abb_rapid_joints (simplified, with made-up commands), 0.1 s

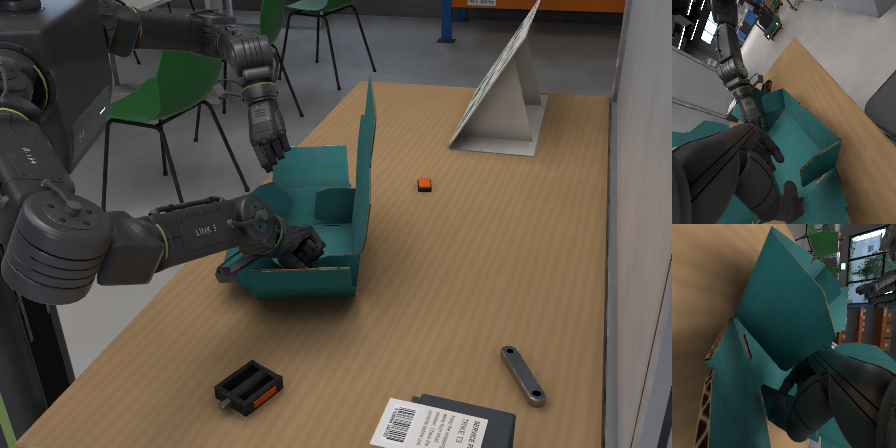R joints 67 60 -96 118 42 -27 -29, 488 -148 37, 65 -6 -75, -3 99 -11, 0, tips 18 31 90, 16 42 91, 6 38 51, -9 36 47, -18 35 42. L joints 64 54 -73 130 74 -62 -21, 400 95 123, 23 9 -97, -2 100 9, 15, tips 14 -19 91, 14 -57 91, 5 -36 62, -8 -34 55, -18 -33 50. Torso joints 682. Base. Camera 541 -1119 664, -2 88 -48, 100 0 -4
T_ROB_R: MoveAbsJ [66.6,60.3,-96.4,117.8,42.3,-26.9,-29.1], v10, fine, tool0;
T_ROB_R: g_MoveTo 0.0;
T_ROB_R: Set_thumb [17.8,30.6,90.4];
T_ROB_R: Set_index [16.1,41.8,91.5];
T_ROB_R: Set_middle [5.8,38.0,51.3];
T_ROB_R: Set_ring [-8.8,36.0,46.6];
T_ROB_R: Set_little [-18.4,35.2,42.3];
T_ROB_L: MoveAbsJ [63.9,54.4,-72.5,130.1,73.9,-62.2,-21.0], v10, fine, tool0;
T_ROB_L: g_MoveTo 15.0;
T_ROB_L: Set_thumb [13.7,-19.0,90.5];
T_ROB_L: Set_index [14.3,-56.8,91.4];
T_ROB_L: Set_middle [5.2,-36.4,62.2];
T_ROB_L: Set_ring [-8.1,-33.7,55.4];
T_ROB_L: Set_little [-17.9,-33.3,50.1];
Set_torso [681.6];
Set_base [0.0,0.0,0.0];

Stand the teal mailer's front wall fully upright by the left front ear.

T_ROB_R: MoveAbsJ [66.5,60.2,-96.6,117.3,42.5,-26.8,-29.0], v20, fine, tool0;
T_ROB_R: Set_thumb [21.3,49.5,76.5];
T_ROB_R: Set_index [19.2,28.8,82.5];
T_ROB_R: Set_middle [5.6,37.8,52.5];
T_ROB_R: Set_ring [-9.0,36.2,46.3];
T_ROB_R: Set_little [-17.9,34.4,43.0];
T_ROB_L: MoveAbsJ [62.7,54.1,-73.4,130.0,71.9,-61.4,-21.4], v50, fine, tool0;
T_ROB_L: g_MoveTo 12.0;
T_ROB_L: Set_thumb [13.7,-22.0,90.5];
T_ROB_L: Set_index [14.2,-55.9,91.3];
T_ROB_L: Set_middle [5.2,-36.1,62.3];
T_ROB_L: Set_ring [-8.3,-33.8,55.8];
T_ROB_L: Set_little [-17.7,-33.3,50.2];
